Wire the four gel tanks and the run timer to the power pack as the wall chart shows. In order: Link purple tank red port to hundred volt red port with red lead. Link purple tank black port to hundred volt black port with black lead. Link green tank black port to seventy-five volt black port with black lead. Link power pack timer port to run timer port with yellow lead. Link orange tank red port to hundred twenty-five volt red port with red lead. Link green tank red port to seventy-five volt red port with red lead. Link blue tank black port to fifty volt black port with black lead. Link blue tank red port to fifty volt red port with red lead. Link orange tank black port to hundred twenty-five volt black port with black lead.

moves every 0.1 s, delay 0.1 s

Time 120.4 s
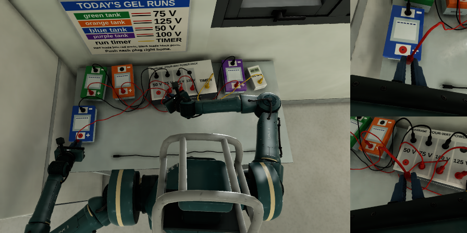C572 R486757357462573557582499557012e582707323 L383770302498574567600505498012e390695198

R484529511502501502500e483520498 L492510498506494495500
R490521508e488511499 L494507498
R497512504
L500501499500500500500
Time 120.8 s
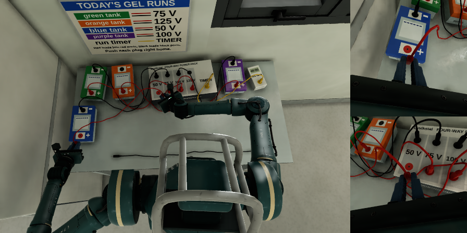C572 R481766361461571559583500556012e576712322 L380773301497571571600500504012e391696198

R501500500 L500500500
hold
hold
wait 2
R495501508501500501500 L499501510
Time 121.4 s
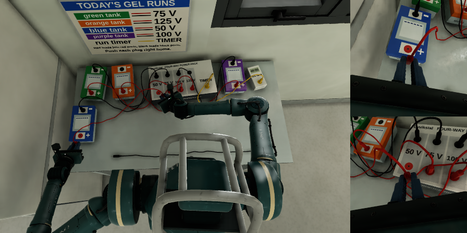C572 R481766361461571559583500556012e576712322 L380773301497571571600500504012e391696198

R490503516 L498503520501500500500
R487505520501500501500 L497504525
R488505518 L497504522501499500500
R492504512 L498504516
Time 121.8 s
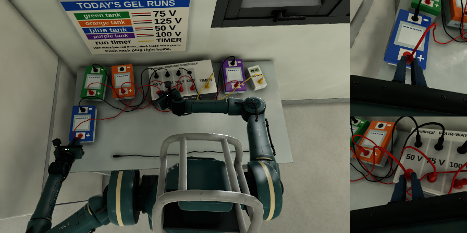C572 R477767367460570560583500556012e571714322 L379774309497570571600500504012e387701204

R495504507 L498505510
R497505503 L499505505
R499506501 L500506501
R501506500 L500505500
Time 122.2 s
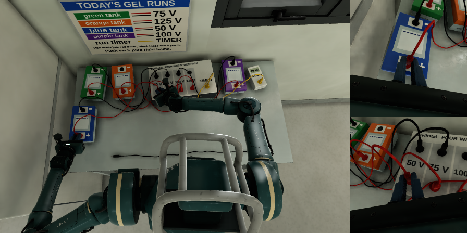C572 R475769370460570560583500556012e569715322 L379776313497570572600500504012e386703207

R501505500 L500505500
L500504500
hold
hold
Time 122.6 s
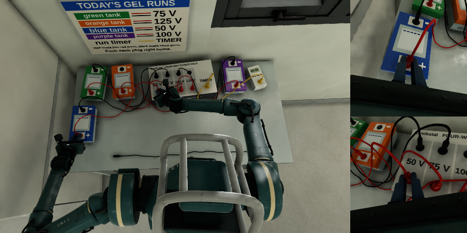C572 R475770370460569560583500556012e569715322 L379777313497569572600500504012e386704207

R500505500 L500506500
R500509500 L500508500
R500512499 L500512500
R500514499 L500516499
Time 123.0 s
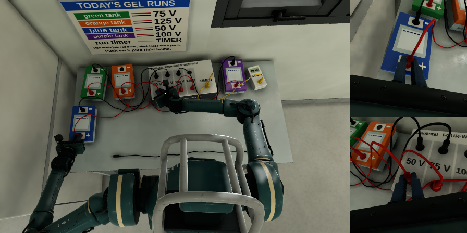C572 R475772370459568560583500556012e569717321 L379778313496568573600501504012e386704207

R500514499 L499518499
R501515499 L500515499
R501516499 L500514499
R501514499 L500510499
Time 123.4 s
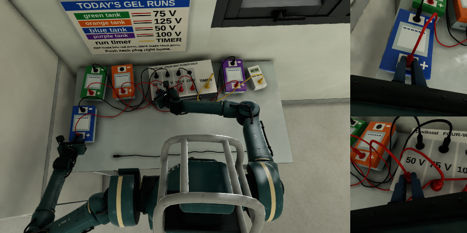C572 R475773370459567562583500556012e569718321 L379780313496567574600501504012e386706208

R500508499e498496501 L500504499
R500502500 L500497499
R500500500 L500496499
L500496500
